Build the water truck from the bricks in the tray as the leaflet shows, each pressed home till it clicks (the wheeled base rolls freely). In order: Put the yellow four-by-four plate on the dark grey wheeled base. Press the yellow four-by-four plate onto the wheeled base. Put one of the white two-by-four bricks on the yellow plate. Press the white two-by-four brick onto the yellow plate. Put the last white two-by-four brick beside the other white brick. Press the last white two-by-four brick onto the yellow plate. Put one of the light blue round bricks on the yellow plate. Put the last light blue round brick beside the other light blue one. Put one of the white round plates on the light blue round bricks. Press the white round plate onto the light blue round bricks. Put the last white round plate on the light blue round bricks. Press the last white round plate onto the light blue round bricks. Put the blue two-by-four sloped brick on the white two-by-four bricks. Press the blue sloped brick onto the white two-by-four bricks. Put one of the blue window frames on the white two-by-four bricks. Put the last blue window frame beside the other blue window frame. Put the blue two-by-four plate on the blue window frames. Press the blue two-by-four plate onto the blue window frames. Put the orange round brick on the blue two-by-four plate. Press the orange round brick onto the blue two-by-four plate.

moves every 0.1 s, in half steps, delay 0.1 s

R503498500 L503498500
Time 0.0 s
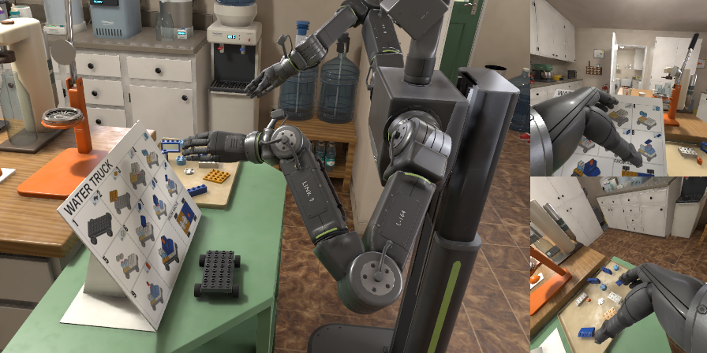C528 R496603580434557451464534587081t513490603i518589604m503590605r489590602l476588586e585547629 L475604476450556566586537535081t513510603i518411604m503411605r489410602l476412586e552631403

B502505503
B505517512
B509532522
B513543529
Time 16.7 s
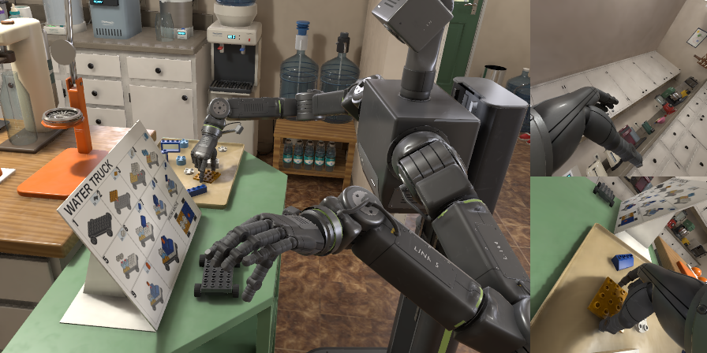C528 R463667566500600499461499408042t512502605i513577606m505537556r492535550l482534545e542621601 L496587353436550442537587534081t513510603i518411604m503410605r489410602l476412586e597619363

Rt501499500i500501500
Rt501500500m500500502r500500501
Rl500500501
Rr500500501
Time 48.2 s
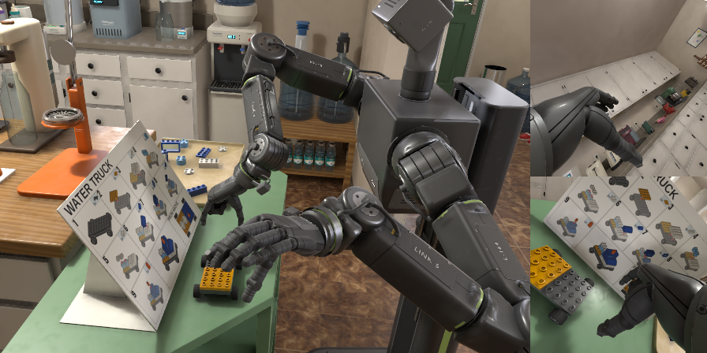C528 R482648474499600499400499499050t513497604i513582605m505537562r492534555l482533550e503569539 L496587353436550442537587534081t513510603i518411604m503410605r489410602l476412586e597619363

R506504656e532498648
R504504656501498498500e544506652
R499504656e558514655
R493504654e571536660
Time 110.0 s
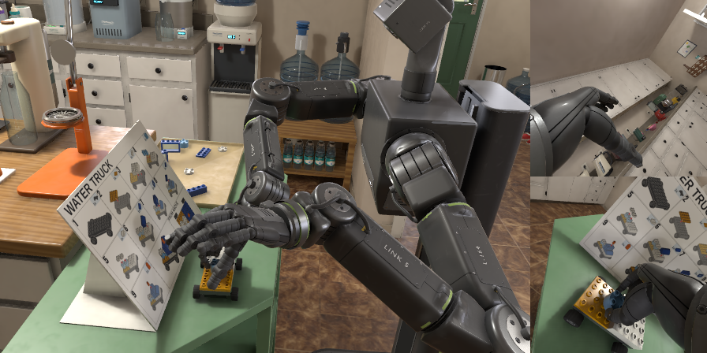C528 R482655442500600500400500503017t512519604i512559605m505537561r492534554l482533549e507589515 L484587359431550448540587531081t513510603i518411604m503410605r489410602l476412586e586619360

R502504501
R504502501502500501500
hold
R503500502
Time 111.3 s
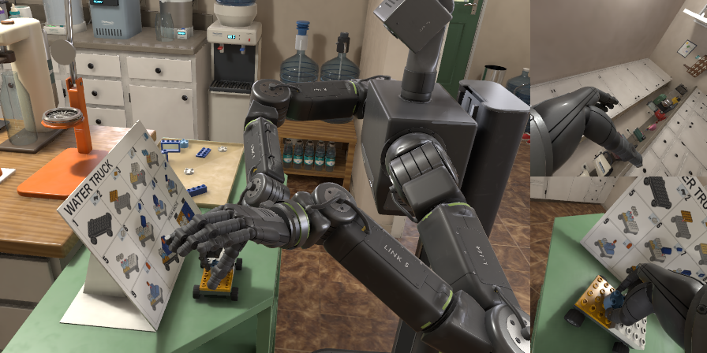C528 R482656442500600501400500503016t512519604i513559605m505537560r492534554l482533548e507590514 L484587359431550448540587531081t513510603i518411604m503410605r489410602l476412586e586619360

Rt503530489i505471488r500500498l501501498
R503502502m500500497r500500498l501501498
R503504502r500500498
R503508502502500501500m500500497r500500498l500500498
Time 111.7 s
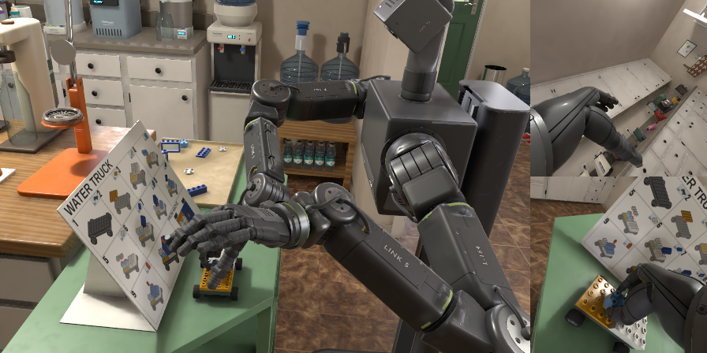C528 R482656442500600501400500503014t512521604i512558605m506537557r492534551l482534546e507590514 L484587359431550448540587531081t513510603i518411604m503410605r489410602l476412586e586619360

R502512501r500500498l500500498
R502516501
R502518501502500501500m500501498r500501498
R500518503
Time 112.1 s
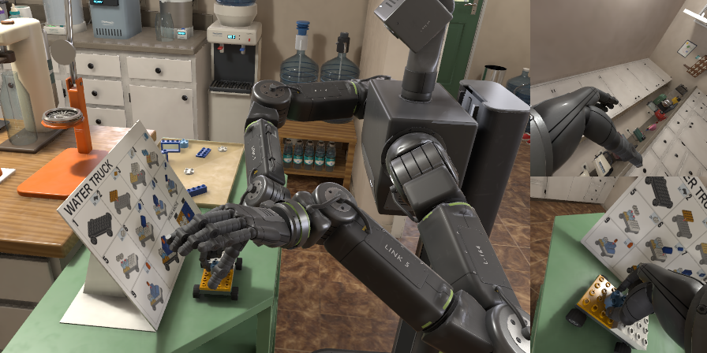C528 R483657442499600502400499503014t512521604i512558605m506537554r492534549l482534544e508591513 L484587359431550448540587531081t513510603i518411604m503410605r489410602l476412586e586619360

R502516504503500500500
R502512504
R500508503
R500504503r499501499l500501499
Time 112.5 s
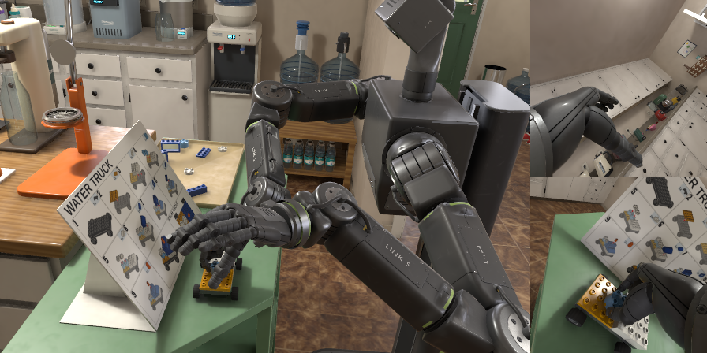C528 R483657442499600503400499503014t512521604i512558605m506538553r492535548l482534544e508591513 L485587359431550448540587530081t513510603i518411604m503410605r489410602l476412586e586619360

R500500503
R500498503
hold
hold
hold
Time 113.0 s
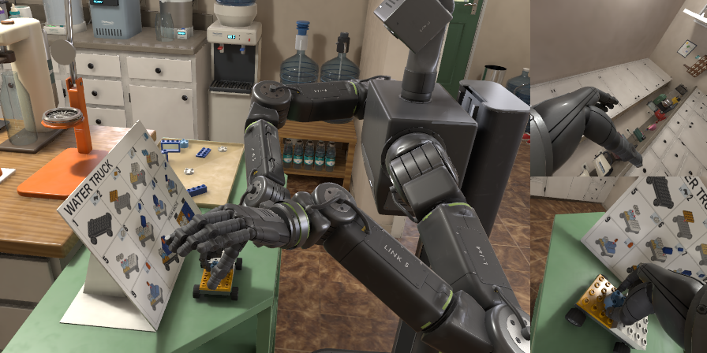C528 R482657442500600503400499503015t512521604i512558605m506538553r491536547l482535543e508591513 L484587359431550448540587531081t513510603i518411604m503410605r489410602l476412586e586619360

Rt502515496i503485496
Rt500501500i500499500
Rt500499500i500501500
Rt500499500i500502500
Rt500499500i500502500
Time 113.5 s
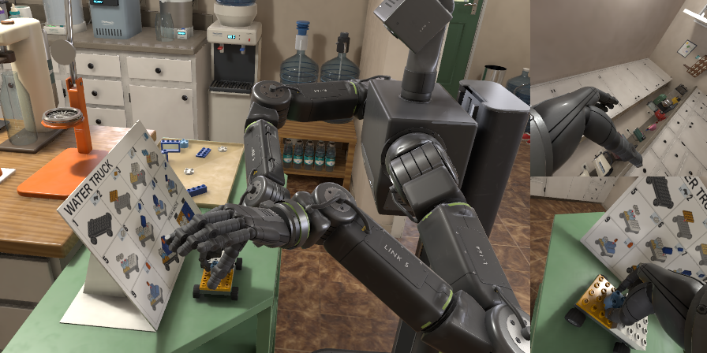C528 R482657442500600503400499503018t512518605i512560605m506538553r491536547l482535543e508591513 L484587359431550448540587531081t513510603i518411604m503410605r489410602l476412586e586619360

R503500502t500498500i500502500
Rt500494500i500505500m500499503r500500502l500499503
Ri500504500m500499506r500499503
Rt500496500m500498506r500499506l501498505
Rt500499500m500500505r500499505l500500503
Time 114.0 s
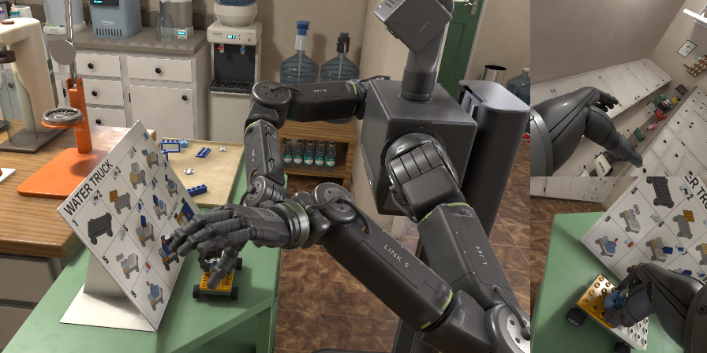C528 R482657442500600503400499503024t512514605i512564605m506537556r491535549l482534545e508591513 L484587359431550448540587531081t513510603i518411604m503410605r489410602l476412586e586619360

R502494501t501501500m500500504
R502484501l500500501e502484494
R502472501r500500502l500500501e502472497
R503458502e503460500
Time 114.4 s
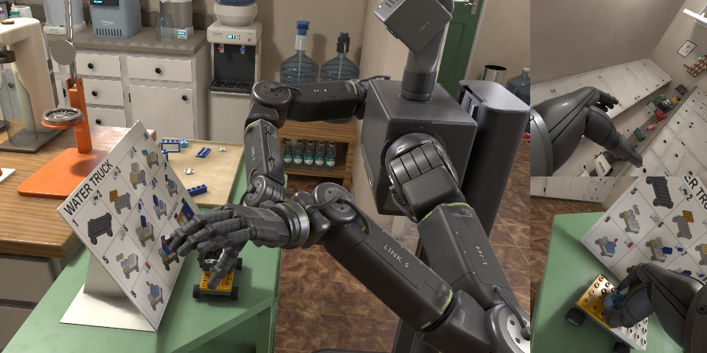C528 R482657442500600503400499503025t512513605i512565605m506536561r491534553l481534548e508590513 L484587359431550448540587531081t513510603i518411604m503410605r489410602l476412586e586619360

R503452502l500500501e503462500
R503456502e504462498
R502466501
R502478501
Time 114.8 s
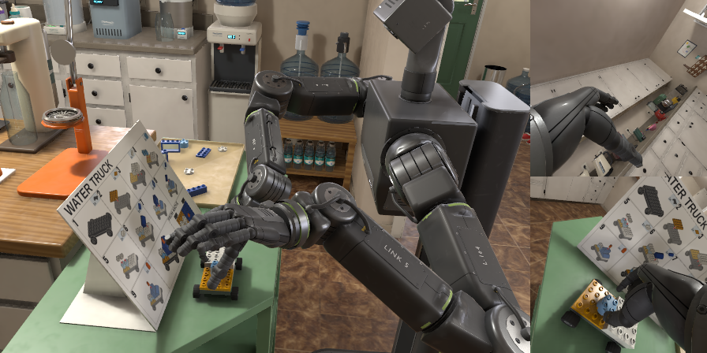C528 R483650442499600503400499503025t513514605i512565605m506536562r491534555l481534549e508584513 L484587359431550448540587531081t513510603i518411604m503410605r489410602l476412586e586619360

hold
hold
hold
hold
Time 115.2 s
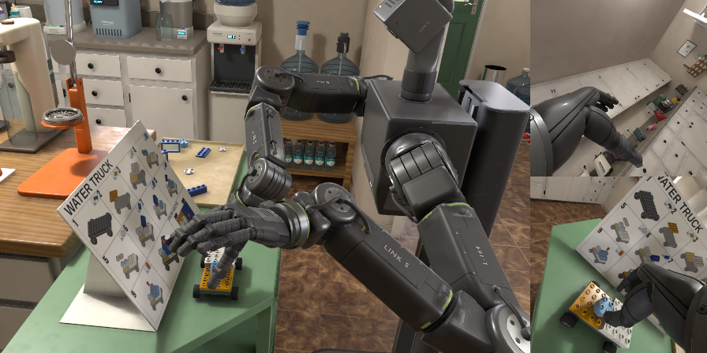C528 R482648442500600503400499503025t513514605i512565605m506536562r491534555l481534549e508582513 L484587359431550448540587531081t513510603i518411604m503410605r489410602l476412586e586619360

R500488513t500498500i501502500
R499480527
R496478555499502502500i500502500e492472547
R492484582499504502500
R489492610500508500500
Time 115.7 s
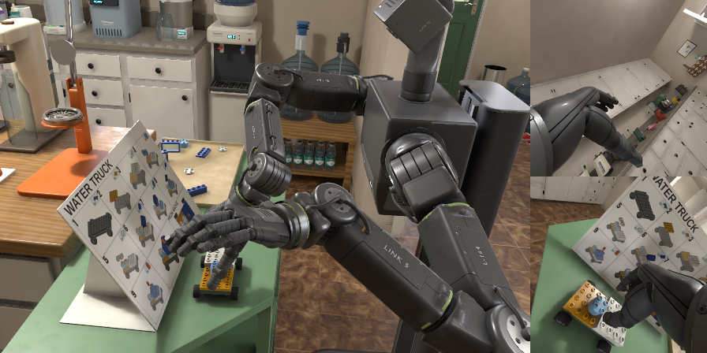C528 R482645445499600503400499504027t513512605i513567605m506536562r491534555l481534549e508580517 L484587359431550448540587531081t513510603i518411604m503410605r489410602l476412586e586619360

R487496629500510500500e493464601
R486500640500512500500e505442602
R484502646501512498500e519420590
R484504649501512498500e526422588
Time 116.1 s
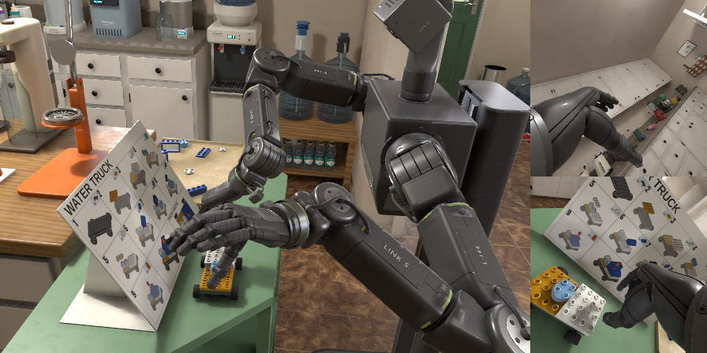C528 R480645464498600502400498508027t513512605i512567605m506536562r491534555l481534549e506574532 L484587359431550448540587530081t513510603i518411604m503410605r489410602l476412586e586619360

R484504649501514498500e526444598
R486504650500514497500e527468606
R484504649500514497500e529484613
R484506649500514500500e533502621
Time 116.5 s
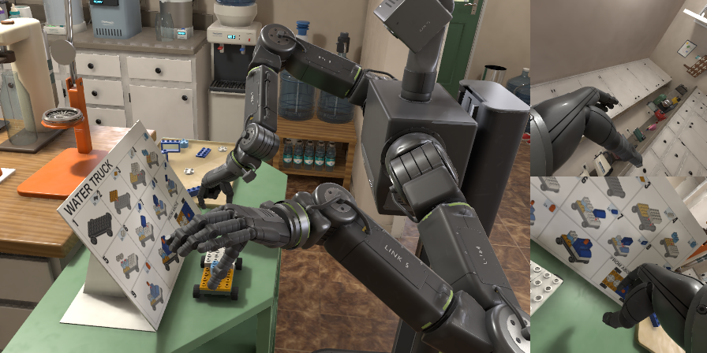C528 R477645487499600502401499515027t513512605i512567605m506536562r491534555l481534549e510564548 L484587359431550448540587531081t513510603i518411604m503410605r489410602l476412586e586619360

R484506649500512500500
R482506648500512500500
R480506648500512500500
R475506645500514500500e556530611
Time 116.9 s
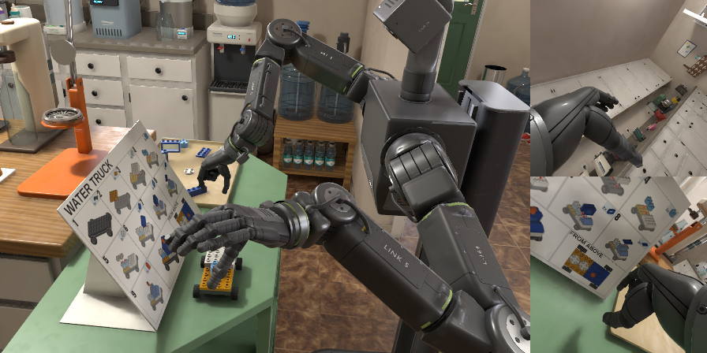C528 R474646510499600501402499521027t513512605i512567605m506536562r491534555l481534549e516565568 L484587359431550448540587530081t513510603i518411604m503410605r489410602l476412586e586619360

R472506645500514500500e562548610
R466506643500512500500e565558605
R461506644500512500500e565560593
R456506643500512500500e562558577
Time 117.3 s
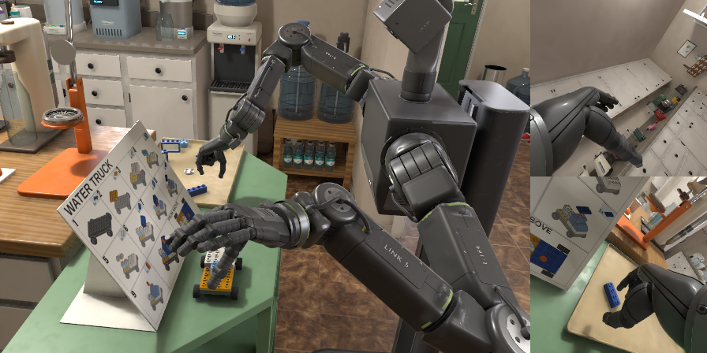C528 R469647533500600501404500528027t513512605i512567605m506536562r491534555l481534549e526571586 L484587359431550448540587531081t513510603i518411604m503410605r489410602l476412586e586619360

R453506643500514500500e553546559
R452506642502514501500
R450504641502514501500
R450504638502512501500
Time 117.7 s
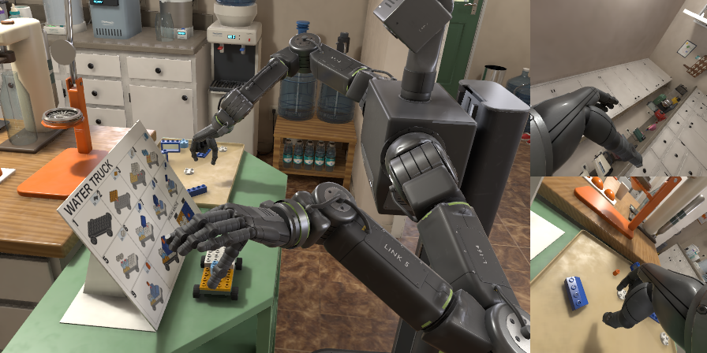C528 R461648555500600500406500535027t513512605i512567605m506536562r491534555l481534549e535579597 L484587359431550448540587530081t513510603i518411604m503410605r489410602l476412586e586619360

R448504637500512500500e523528520
R448504637500512503500e513524513
R447504638500514503500
R447504638500514503500
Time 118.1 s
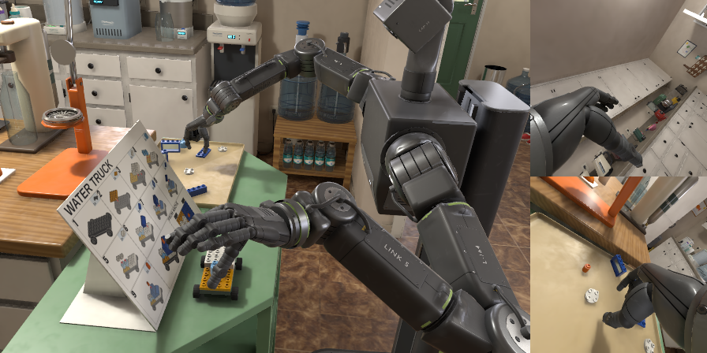C528 R453649577501600500409501541027t513512605i512567605m506536562r491534555l481534549e539583600 L484587359431550448540587530081t513510603i518411604m503410605r489410602l476412586e586619360

R448504637502514501500
R448506637502512501500
R448506634500512503500
R452510622500510503500
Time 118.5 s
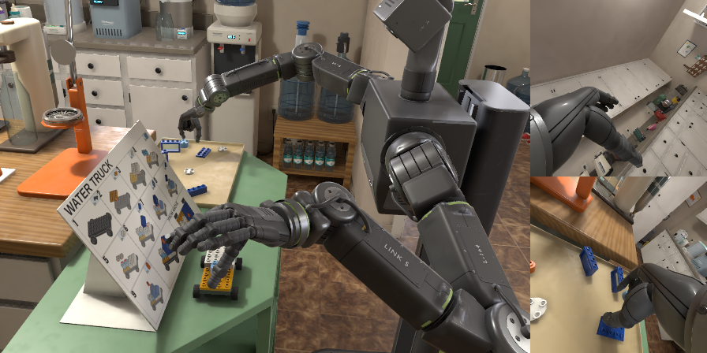C528 R444651600501600500412501547027t513512605i512567605m506536562r491534555l481534549e537586599 L484587359431550448540587530081t513510603i518411604m503410605r489410602l476412586e586619360

R458516604
R470524575
R481530548
R489528524
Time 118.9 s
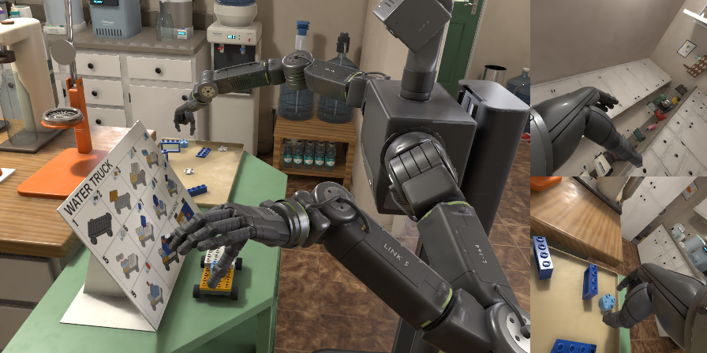C528 R437653618501600499414501551027t513512605i512567605m506536562r491534555l481534549e530592594 L484587359431550448540587530081t513510603i518411604m503410605r489410602l476412586e586619360

R496520509
R499512502
R500504500
hold
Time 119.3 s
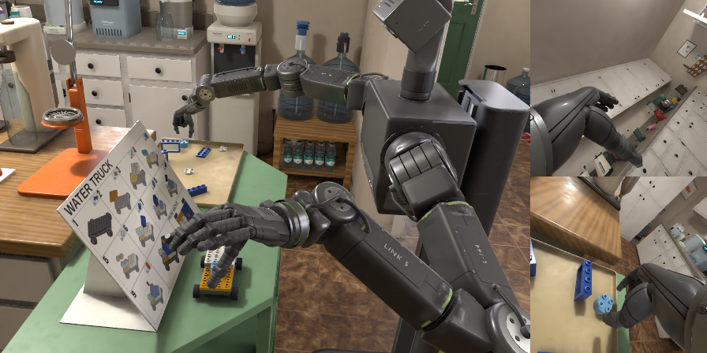C528 R436657621500600500414500551027t513512605i512567605m506536562r491534555l481534549e527596591 L484587359431550448540587530081t513510603i518411604m503410605r489410602l476412586e586619360

hold
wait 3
R502498497
hold
hold
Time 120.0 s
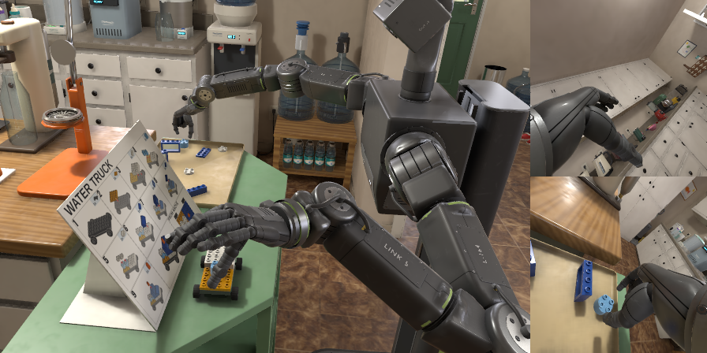C528 R436657621500600500414500551027t513512605i512567605m506536562r491534555l481534549e527596591 L484587359431550448540587530081t513510603i518411604m503410605r489410602l476412586e586619360

R504498498
hold
hold
hold
R503506500
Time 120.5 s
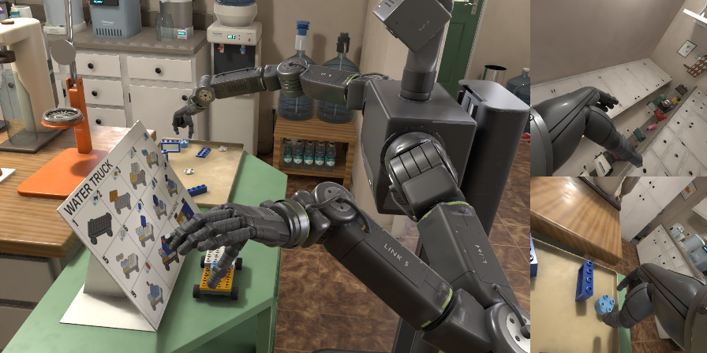C528 R436657620500600500414500551027t513512605i512567605m506536562r491534555l481534549e527596592 L484587359431550448540587530081t513510603i518411604m503410605r489410602l476412586e586619360

R500514500
R500526500
R500532500
R501530498
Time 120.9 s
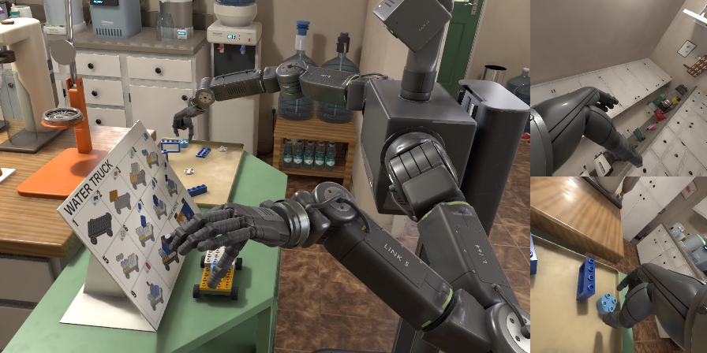C528 R436660621500600500414500551027t513512605i512567605m506536562r491534555l481534549e527597591 L484587359431550448540587530081t513510603i518411604m503410605r489410602l476412586e586619360

R501526498
R503520500
R503514500
hold
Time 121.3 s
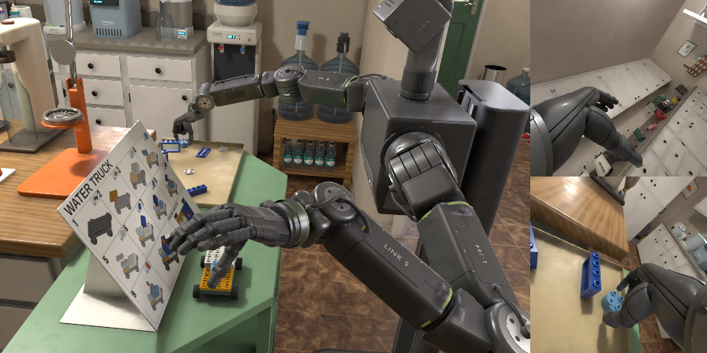C528 R436664620500600500414500551027t513512605i512567605m506536562r491534555l481534549e526600589 L484587359431550448540587530081t513510603i518411604m503410605r489410602l476412586e586619360

hold
R503500500
Rt500503500i500497500l501499501
Rt500509500i500492500
Rt500512500i500488500
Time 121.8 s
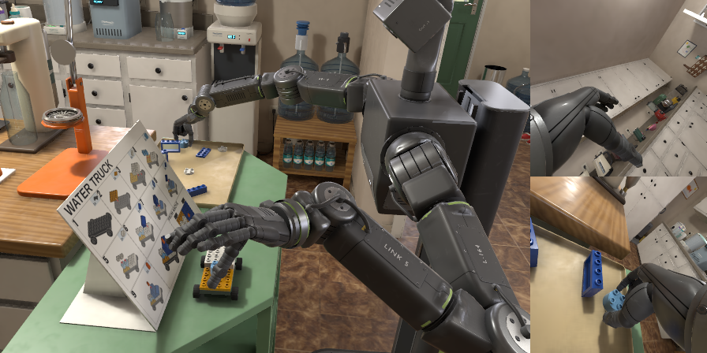C528 R436665620500600500414500551026t513513605i512566605m506536562r491534555l482533550e525601589 L484587359431550448540587530081t513510603i518411604m503410605r489410602l476412586e586619360

Rt500509500
Rt500501500i500498500l500500499
Rt500500499i501499499m500500499r500500499
hold
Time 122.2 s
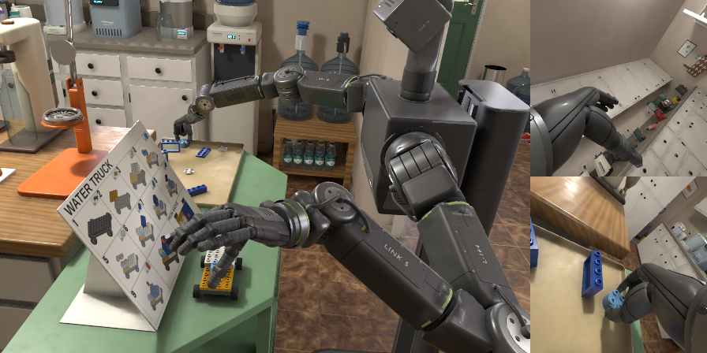C528 R436665620500600500414500551017t513519605i512560606m506536562r491534555l482533550e525601589 L484587359431550448540587530081t513510603i518411604m503410605r489410602l476412586e586619360

hold
Rt500503500i500498500m500500499r500500499
hold
Rl500500499
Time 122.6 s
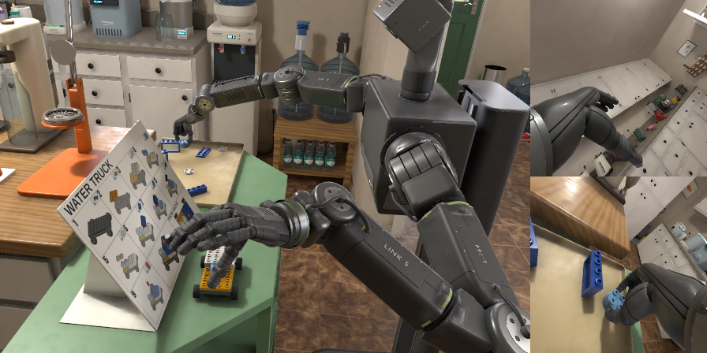C528 R436665620500600500414500551017t513518604i513560605m506536561r491534554l482533549e525601589 L484587359431550448540587530081t513510603i518411604m503410605r489410602l476412586e586619360

hold
hold
R503492500
R503488500
R503480500
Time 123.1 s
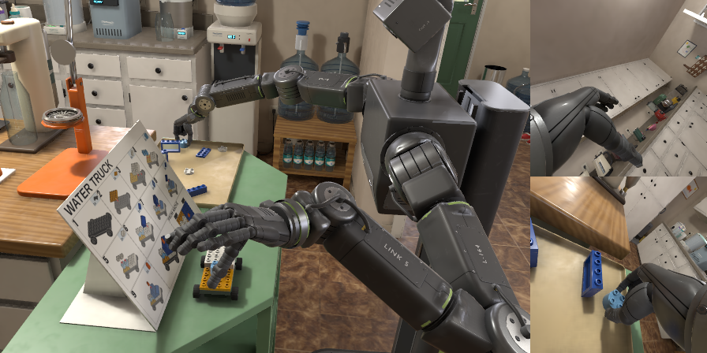C528 R436665621500600500414500551017t513519605i513560605m506536560r491534554l482533548e525600589 L484587359431550448540587530081t513510603i518411604m503410605r489410602l476412586e586619360

R503476500e500482503
R503468500
R503464500
R503464500
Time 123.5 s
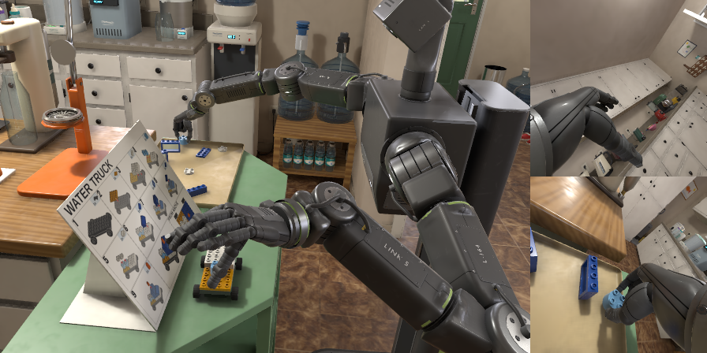C528 R435662620500600500414500551017t513519605i513560605m506536560r491534554l482533548e526598590 L484587359431550448540587530081t513510603i518411604m503410605r489410602l476412586e586619360

R504468498
R503476500
R503484500
R503490500
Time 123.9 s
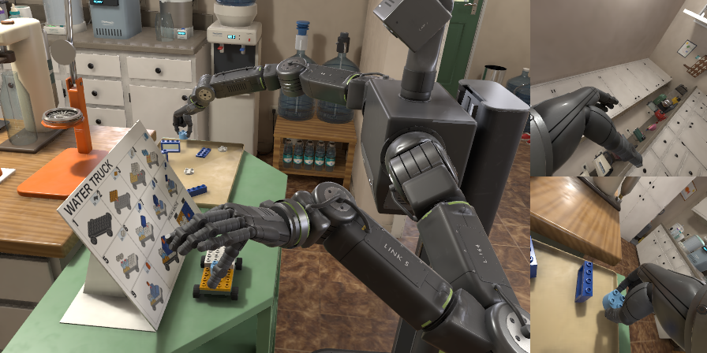C528 R436657620500600500414500551017t513519605i513560605m506536560r491534554l482533548e527595591 L484587359431550448540587530081t513510603i518411604m503410605r489410602l476412586e586619360

R503494500
hold
hold
R506486495
R511474486
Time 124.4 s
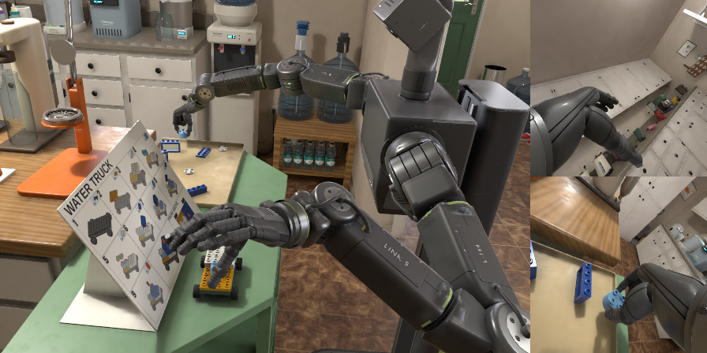C528 R436656620500600500414500551017t513519605i513560605m506536560r491534554l482533548e527594591 L484587359431550448540587530081t513510603i518411604m503410605r489410602l476412586e586619360

R526468462500498500500
R545470438500496500500
R561478413500494500500t501502500e566456548
R573484395498492499500e564462544
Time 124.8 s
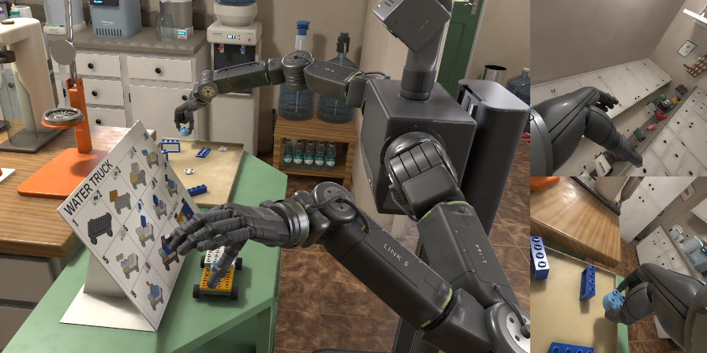C528 R438652616500600500414499551017t513519605i513560605m506536560r491534554l482533548e532590596 L484587359431550448540587530081t513510603i518411604m503410605r489410602l476412586e586619360

R574490380498490499500e556472535
R572494374498488499500e545482527
R564494367498488499500e526488515
R556494364498488499500e511492506
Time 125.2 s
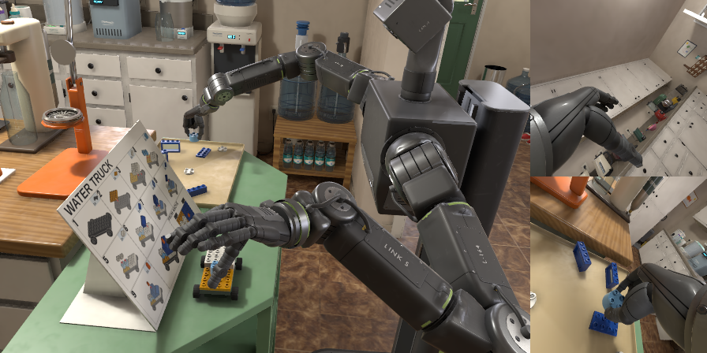C528 R449650598499600501411499546017t513519605i513560605m506536560r491534554l482533548e542585602 L484587359431550448540587530081t513510603i518411604m503410605r489410602l476412586e586619360

R549494361498488499500e495492496
R541494360498488499500e478490486
R535494358498488499500e467484477
R532494356498488499500
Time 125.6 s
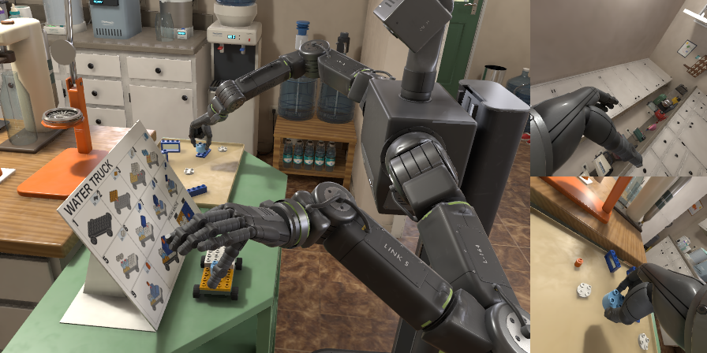C528 R457649577499600501409499541017t513519605i513560605m506536560r491534554l482533548e543583603 L484587359431550448540587530081t513510603i518411604m503410605r489410602l476412586e586619360

R529494356498488499500
R527492357498488499500
R528494358498488499500e437486447
R528494358498488499500e433486439
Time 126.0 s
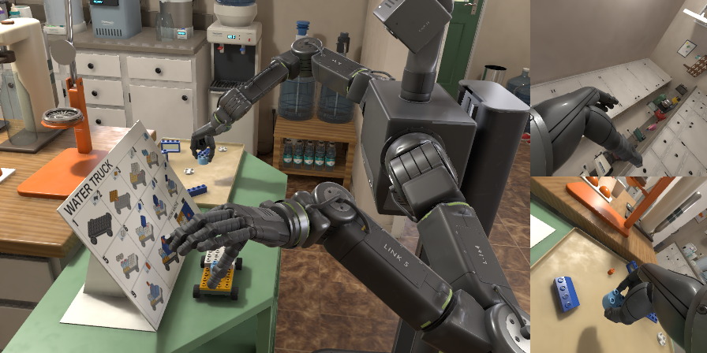C528 R461648554500600500406499535017t513519605i513560605m506536560r491534554l482533548e535581597 L484587359431550448540587531081t513510603i518411604m503410605r489410602l476412586e586619360

R528494358498488499500e431488429
R528494358498488499500e431486422
R528494358498488499500e432470408
R528494358500488500500e435464397
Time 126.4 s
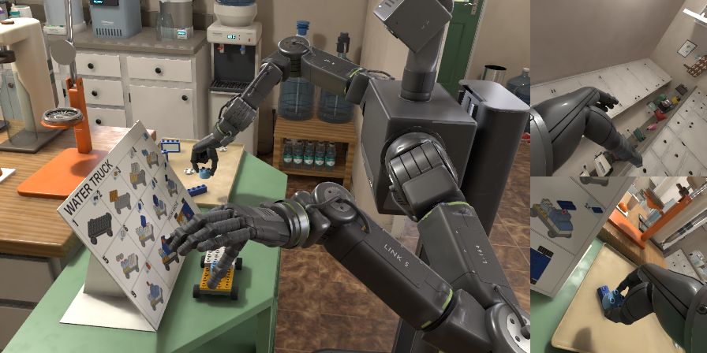C528 R465647534500600500404500530017t513519605i513560605m506536560r491534554l482533548e524579587 L484587359431550448540587531081t513510603i518411604m503410605r489410602l476412586e586619360

R527494359500488500500e441454387
R527494359500488500500e447460381
R527492359497488500500e457456372
R529494361498488499500e465466372
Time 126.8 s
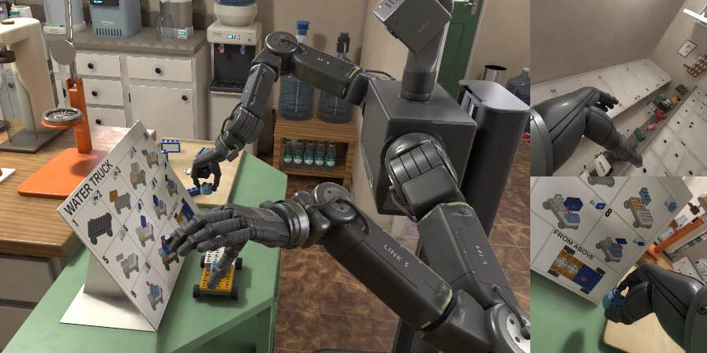C528 R469647508500600500403500522017t513519605i513560605m506536560r491534554l482533548e514573569 L484587359431550448540587531081t513510603i518411604m503410605r489410602l476412586e586619360

R529492361500488500500e470480374
R529492361500488500500e475498378
R529494361499490502500e481508380
R529494361497488500500e485522388
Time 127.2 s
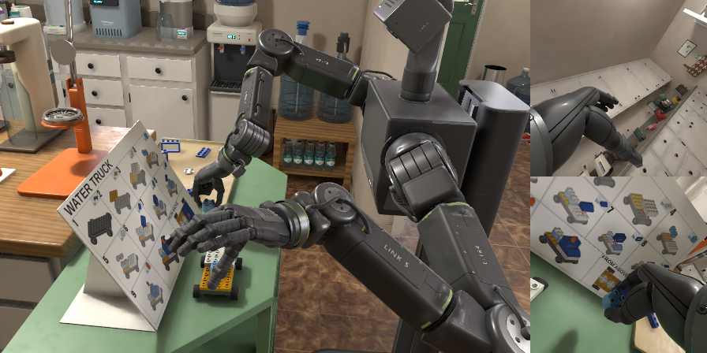C528 R473646485501600501401500516017t513519605i513560605m506536560r491534554l482533548e509568549 L484587359431550448540587531081t513510603i518411604m503410605r489410602l476412586e586619360

R530494359497488500500e487542392
R527494359497488500500e488566400
R529494361497488500500e495570395
R527496362499490502500
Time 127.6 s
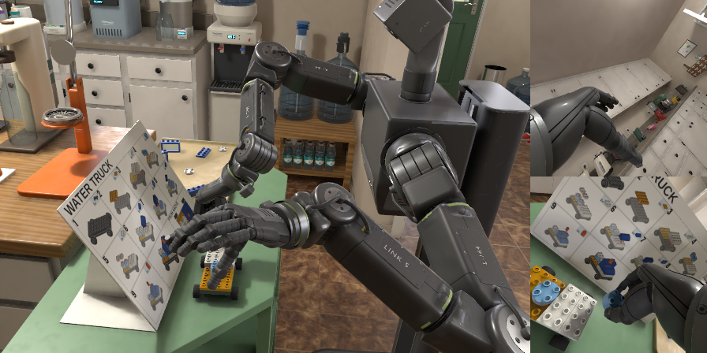C528 R477645462501600500401501510017t513519605i513560605m506536560r491534554l482533548e506574531 L484587359431550448540587531081t513510603i518411604m503410605r489410602l476412586e586619360

R526498374499492502500
R524502390
R517508415
R513512440
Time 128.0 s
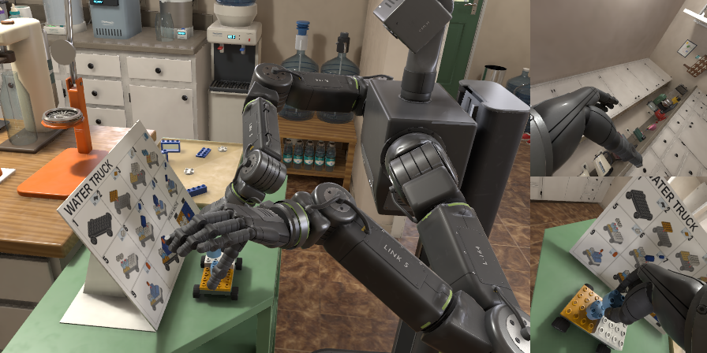C528 R480645444501600501400501506017t513519605i513560605m506536560r491534554l482533548e508582514 L484587359431550448540587531081t513510603i518411604m503410605r489410602l476412586e586619360

R508514466
R505512484
hold
hold
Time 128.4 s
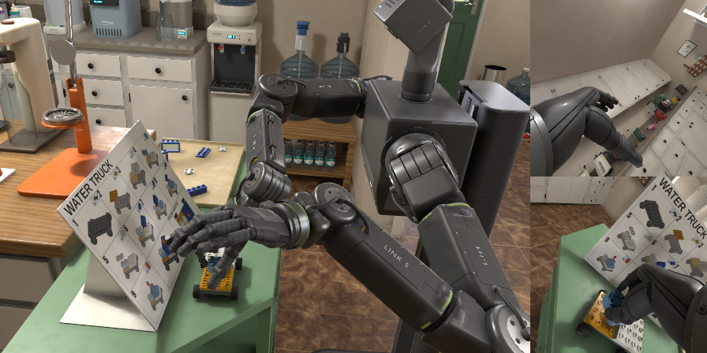C528 R482647433501600500400501505017t513519605i513560605m506536560r491534554l482533548e510585507 L484587359431550448540587531081t513510603i518411604m503410605r489410602l476412586e586619360

Rt499502499
hold
hold
hold
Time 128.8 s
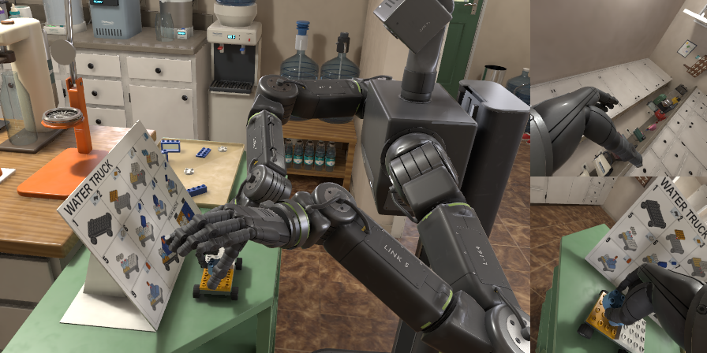C528 R482647433500600500400500505017t513519605i513560605m506536560r491534554l482533548e510585507 L484587359431550448540587531081t513510603i518411604m503410605r489410602l476412586e586619360

hold
R501498506
hold
hold
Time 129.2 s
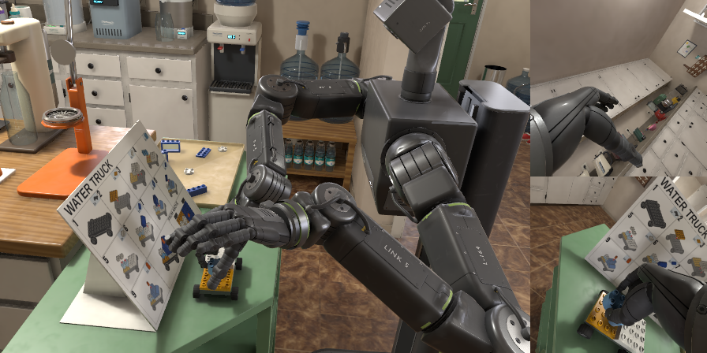C528 R482647433500600500400500505017t512519604i513560605m506536560r491534554l482533548e510585507 L484587359431550448540587531081t513510603i518411604m503410605r489410602l476412586e586619360

hold
hold
R502506504
R502514504502500501500
R502524504
